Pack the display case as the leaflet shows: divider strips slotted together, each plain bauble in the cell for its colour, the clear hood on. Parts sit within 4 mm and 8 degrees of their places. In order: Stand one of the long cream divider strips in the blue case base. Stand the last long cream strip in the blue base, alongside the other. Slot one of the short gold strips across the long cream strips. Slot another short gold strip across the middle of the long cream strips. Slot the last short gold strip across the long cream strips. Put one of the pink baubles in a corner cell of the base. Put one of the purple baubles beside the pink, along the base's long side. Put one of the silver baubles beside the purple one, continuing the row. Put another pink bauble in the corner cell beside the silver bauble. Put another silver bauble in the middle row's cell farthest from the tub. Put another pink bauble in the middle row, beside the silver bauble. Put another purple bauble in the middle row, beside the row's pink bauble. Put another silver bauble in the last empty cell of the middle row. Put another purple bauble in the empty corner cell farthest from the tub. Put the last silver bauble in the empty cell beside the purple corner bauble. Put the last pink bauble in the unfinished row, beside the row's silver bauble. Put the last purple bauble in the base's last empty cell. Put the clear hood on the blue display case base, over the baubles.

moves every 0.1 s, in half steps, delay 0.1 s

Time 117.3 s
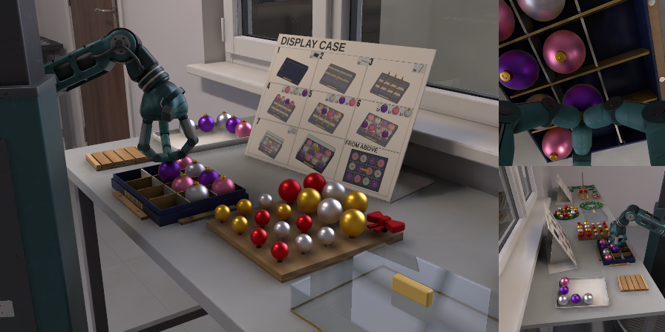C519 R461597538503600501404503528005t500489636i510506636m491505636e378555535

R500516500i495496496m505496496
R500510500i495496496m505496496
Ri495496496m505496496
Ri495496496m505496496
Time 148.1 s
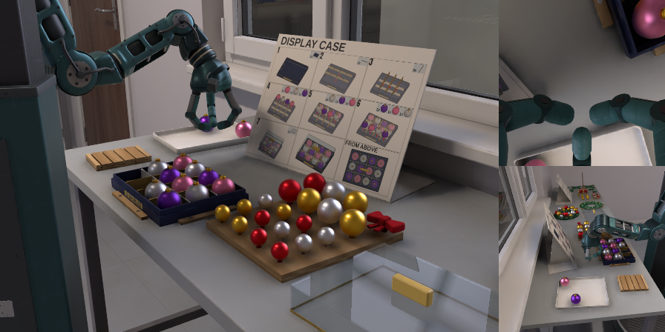C519 R483592590503600499406503535018t500483636i515509636m485509637e417548559

R548498618502482502500
R546498616502482502500
R540500605502486502500
R535500585502488500500
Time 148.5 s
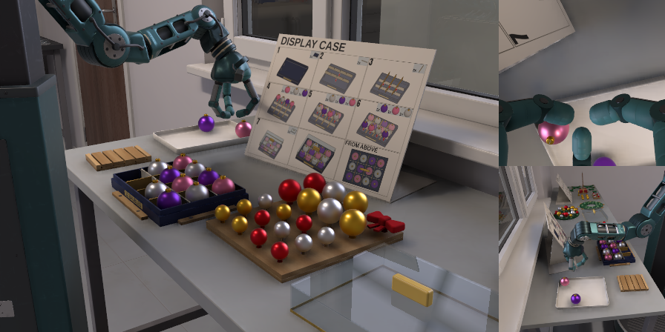C519 R493592616500600499403500523018t500483636i515509636m485509637e430534576

R523504554502492500500
R513508529502496500500
hold
R502502502
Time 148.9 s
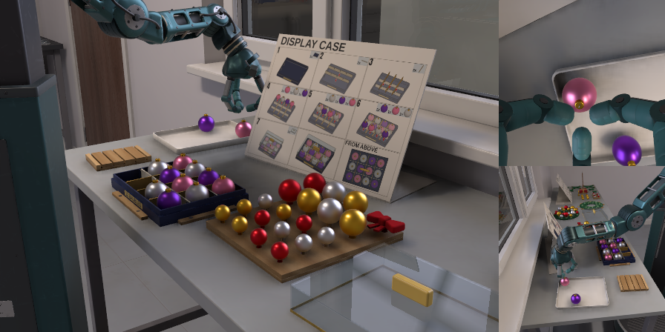C519 R497593627500600499402500518018t500483636i515509636m485509637e435526583

hold
hold
R502514498
R502528498
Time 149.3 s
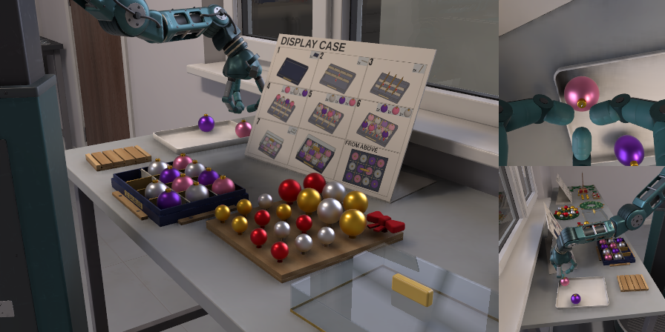C519 R497594627500600500402500518018t500483636i515509636m485509637e435526583

R500532498
R500528500
R500516500
hold
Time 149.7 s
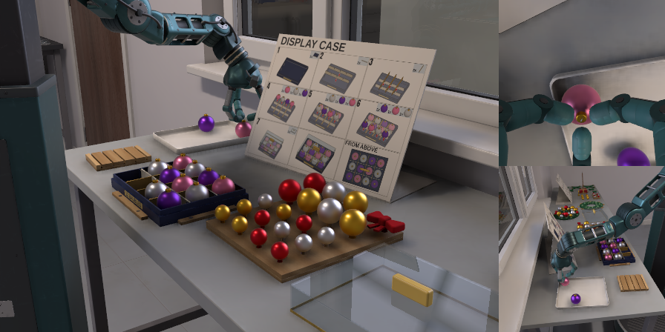C519 R497600627500600500402500518018t500483636i515509636m485509637e436524584

hold
hold
Rt500505500i496497500m505497500
hold
Rt500505500i496497500
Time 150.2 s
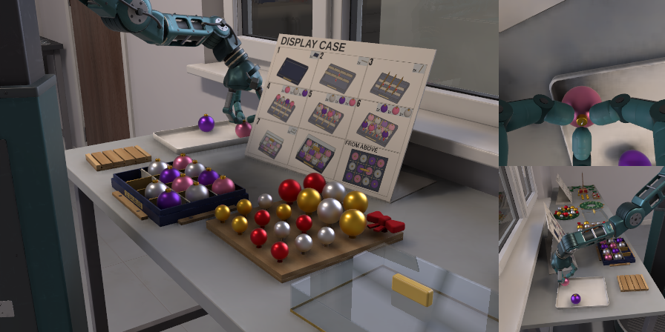C519 R497600627500600500402500518013t500485636i513508637m487507637e436525584

Rt500504500i495497500m505497500
Rt500504500
Rt500500499i499500500m501500500
Rt500502498i497498497m503498497
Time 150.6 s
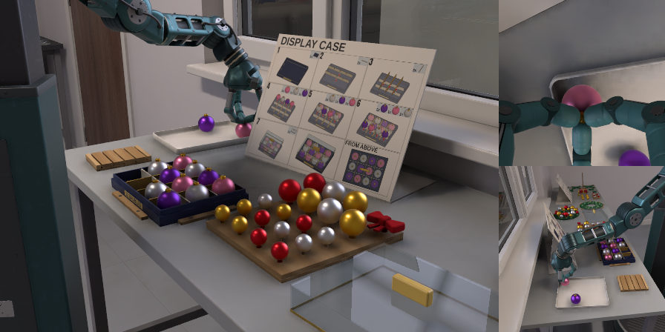C519 R497600627500600500402500518005t500489637i510506638m491505638e436525584

Rt500503497i495497495m505497495
R500492500
R500476500
R500454498i495497496
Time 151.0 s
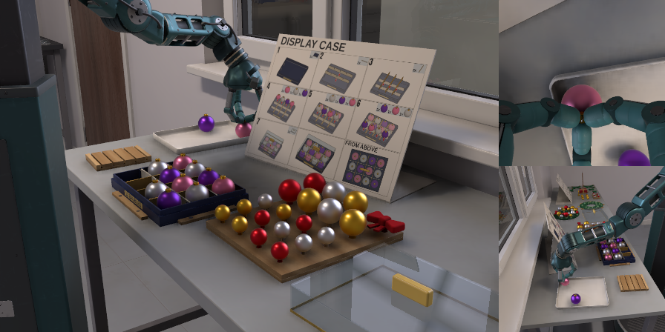C519 R497599627500600500402500518005t500489636i510506637m491505636e435526583

R495434494500502500500t500504497i494496495
R485438473500506500500m506496495
R470456445500512500500
R458478418500520502500
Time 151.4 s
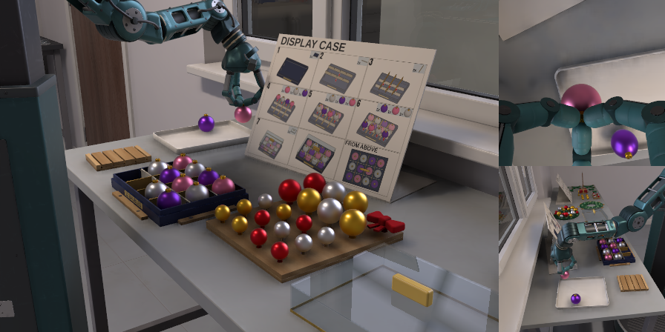C519 R495587623501600500402501521005t500489636i510506636m491505636e431534577

R448492399498524502500
R443500389498526502500
R441502389498526502500
R443502389498526502500
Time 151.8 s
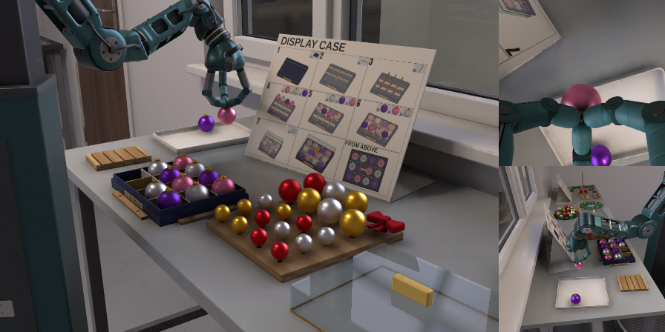C519 R484584601500600500407500538005t500489636i510506636m491505636e419546562

R443502389498526502500
R443502387498528502500
R443500387498528502500
R443500389496526502500
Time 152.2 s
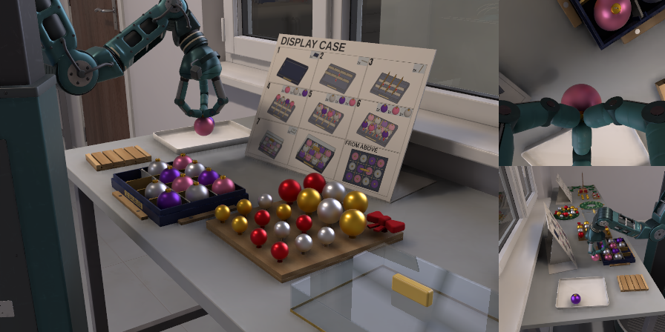C519 R472584577500600501417500555005t500489636i510506636m491505636e407553548

R443502389496526500500
R443502387498526500500
R443502387498526502500
R445502395498526502500
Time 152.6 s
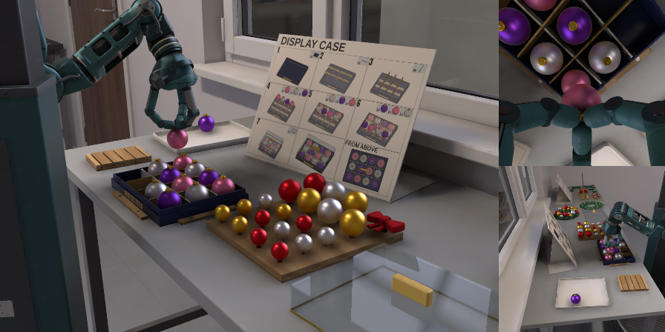C519 R460584552500600500429499570005t500489636i510506636m491505636e393556537

R450502402496524500500
R460516420496520500500
R472538444498514500500
R483550468
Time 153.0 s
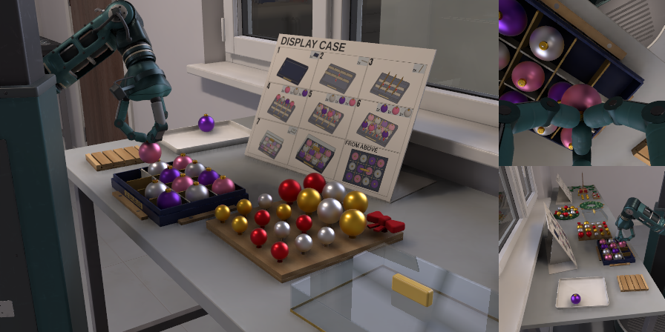C519 R450587533499600500441500581005t500489636i510506636m491505636e380555534

R493546487498502500500
R500532496
R500514500
R500504500
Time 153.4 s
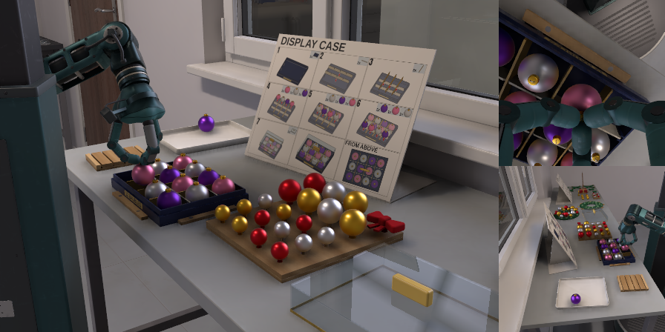C519 R448595530499600499443500582005t500489636i510506636m491505636e377555534

hold
hold
R500508500502502500500
R500518500506502497500
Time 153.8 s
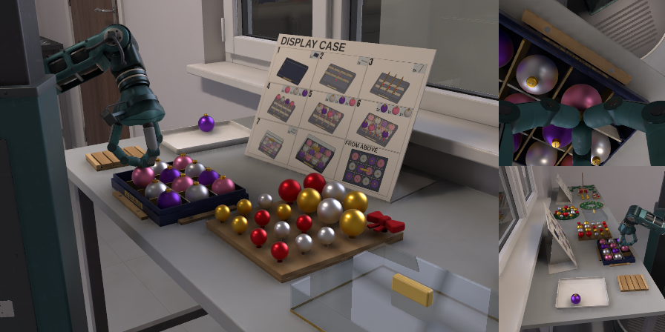C519 R449596530499600500443500582005t500489636i510506636m491505636e376555534

R500522500
R500518500502500500500t500505497i493495495
R500510500
hold
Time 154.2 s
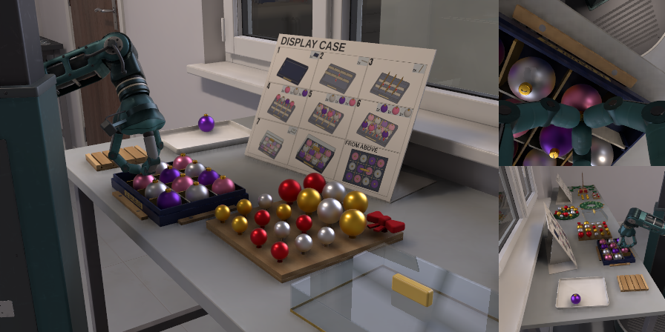C519 R449600530500600502443498582005t500489636i510506637m491505636e375554534

hold
Rt500504497i495496496m505497496
R500500500500498500500t500501499i498499499m502499499
Rt500499500i501500500m499500500
Rt500498500i501501500m499501500
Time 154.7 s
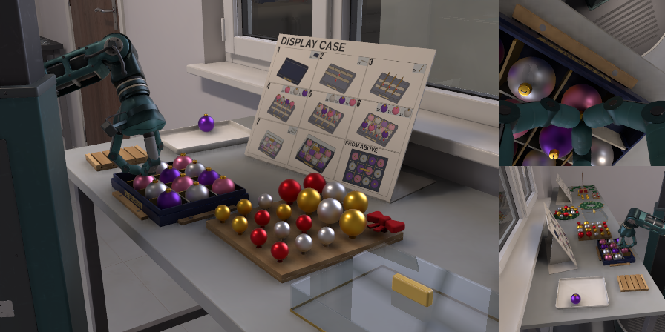C519 R449600530500600502443498582005t500489636i510506637m491505636e375554534

Rt500497500i502501500m498501500
Rt500495500i505503500m495503500
Rm495503500
hold
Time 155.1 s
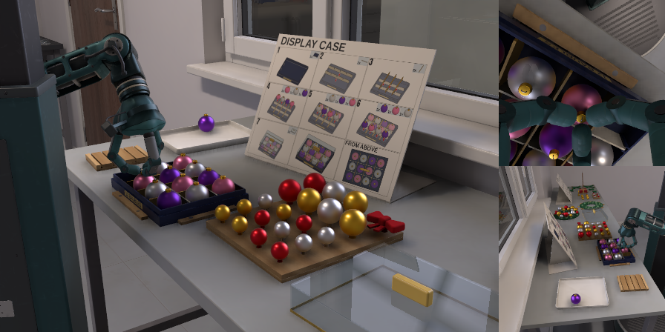C519 R449600530500600502443498582014t500484636i514508636m487507636e375554534

R500498500
R500484500
R500470502
R504466516500496500500
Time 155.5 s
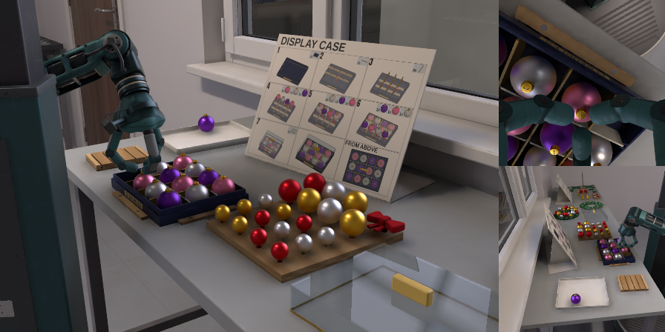C519 R449596530500600502443498582017t500483636i515509637m485508636e376554534

R508468537500492500500
R515480567500484500500
R521494590500478500500
R525500608500474500500
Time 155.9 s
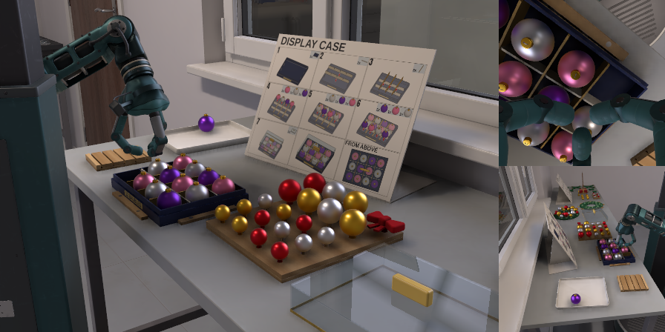C519 R451592544500600501434499575017t500483636i515509637m485508636e382555533

R526500616500472500500
R524500618502470500500
R526500618502470500500
R526500618502472500500
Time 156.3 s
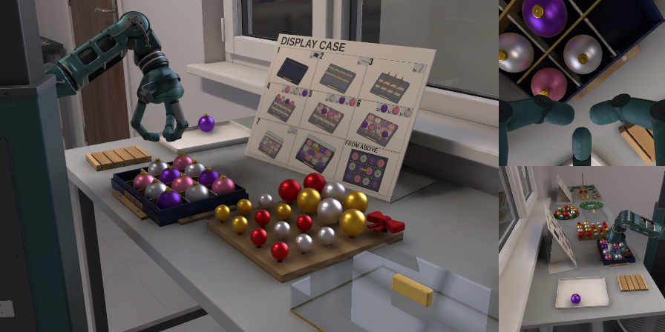C519 R456592569500600501419500559017t500483636i515509637m485508636e394556539

R526500620502472500500
R526500620500472500500
R526500618500472500500
R526500616502472500500
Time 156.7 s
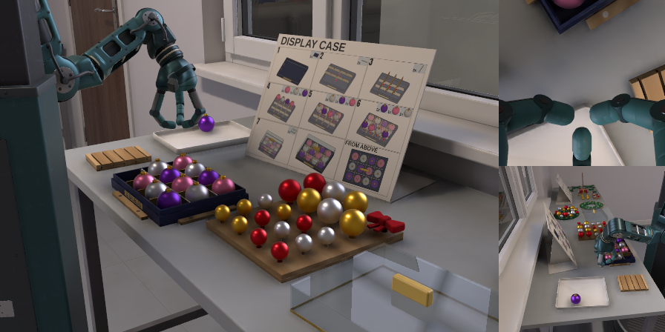C519 R461592595500600500409500541017t500483636i515509637m485508636e405553554

R526500618502470500500
R524498616502470500500
R526498618502472500500
R526500616502472498500
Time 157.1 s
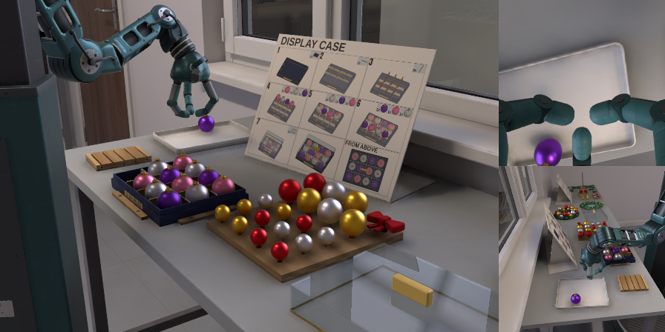C519 R467592620499600500402499520017t500483636i515509637m485508636e413545570

R525500610502472498500
R519500595502478500500
R515500575502482500500
R511504547502488500500
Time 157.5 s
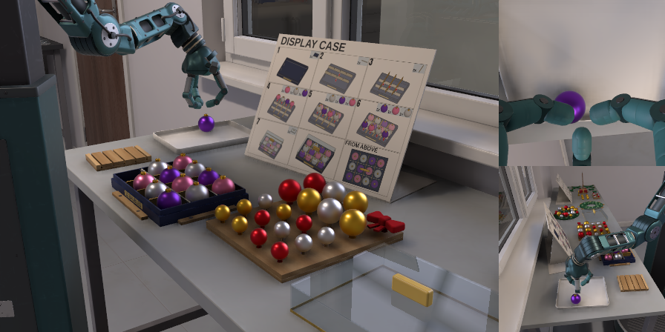C519 R470592641500600499400500503017t500483636i515509637m485508636e419534585

R506506523502494500500
R503506508
hold
R502500500500500498500
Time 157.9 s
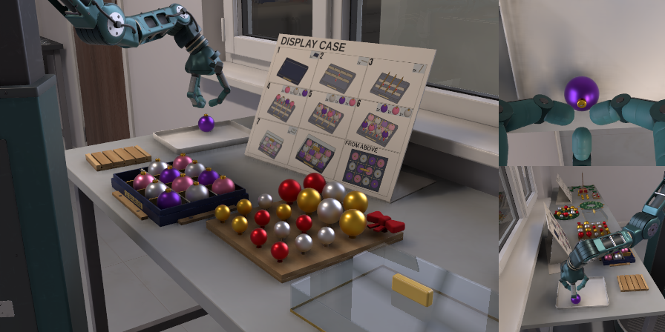C519 R471593644499600500400499500017t500483636i515509637m485508636e421532588

hold
hold
R500514500
R500528498
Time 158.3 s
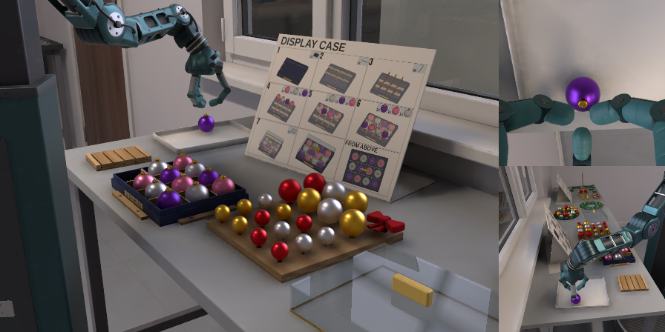C519 R471594644500600500400500500017t500483636i515509637m485508636e421531588

R500532498
R500528498
R500516500
hold
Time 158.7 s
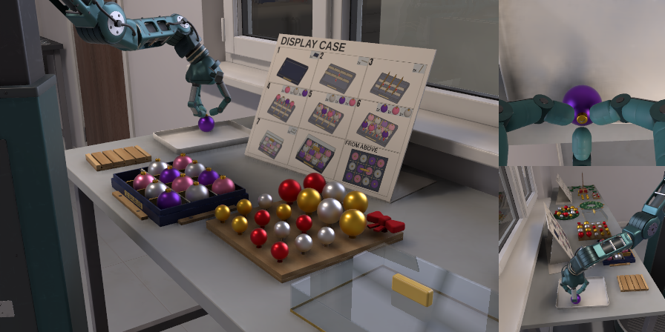C519 R471600644500600500400500500017t500483636i515509637m485508636e421531588

hold
hold
Rt500505500i496497500m504498500
hold
Rt500505500i495497500m504498500
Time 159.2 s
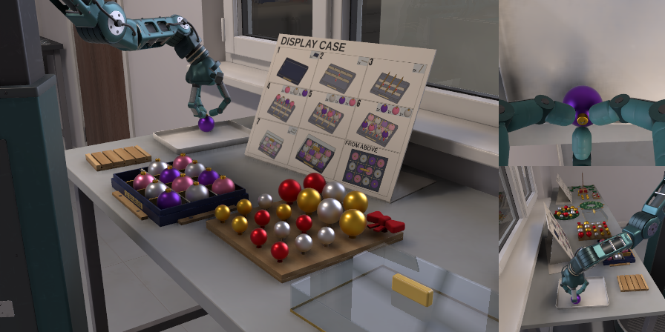C519 R471600644500600500400500500011t500487636i512507637m488507636e421531588

Rt500504500i495497500m504497500
Rt500504500i495497500m504498500
Rt500499500i499500499m501500500
Rt500501498i497498497m503498497
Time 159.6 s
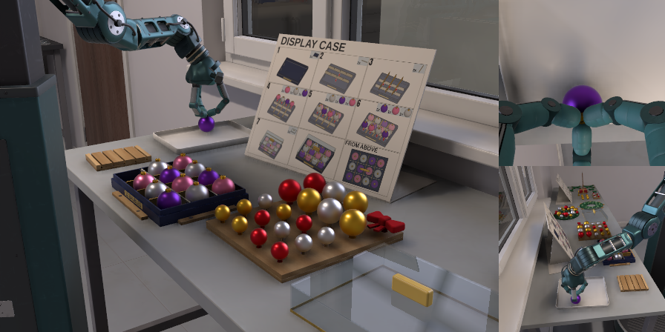C519 R471600644500600500400500500005t500489637i509505638m490506638e421531588

Rt500502497i495497495m505497495
R500494500t500503498i496498497m504498497
R500476500m504497497
R500454498t500504497i495497496m505497496
